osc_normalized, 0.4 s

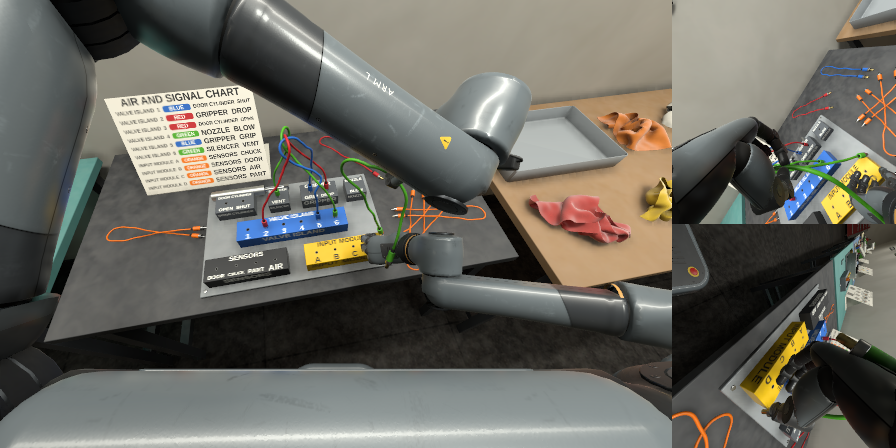R 442 -124 106, 65 -17 -74, -4 97 -26, 24, tips 17 26 124, 25 67 125, 6 67 125, -14 68 121. L 457 -92 354, -3 34 -94, -100 -9 0, 0, tips 18 -37 108, 24 -53 109, 6 -45 63, -14 -43 57. Base. Head 0 57. Camera 120 0 714, 54 0 -84, 0 -100 0

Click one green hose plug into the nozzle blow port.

[0.000, 0.000, 0.000, 0.000, 0.000, 0.000, 0.49, 0.000, 0.000, 0.000, 0.000, 0.000, 0.000, 0.000, 0.000, 0.000, 0.000, 0.000, 0.000, -0.083, -0.085, 0.013, 0.000, 0.000, 0.000, 0.99, 0.000, 0.000, 0.000, 0.000, 0.000, 0.000, 0.000, 0.000, 0.000, 0.000, 0.000, 0.000, 0.000, 0.000, 0.000, 0.000, 0.000]
